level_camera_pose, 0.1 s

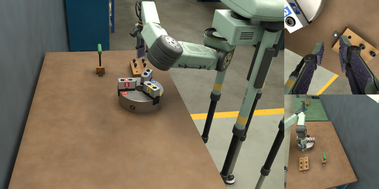R 36 572 1197, 0 100 -1, -69 1 73, 29. Base. Camera 1544, 3 55 83, 100 -5 0
R509643549500600499431501573029 B500500500

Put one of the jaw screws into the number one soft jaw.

R505643562500600500456500590029
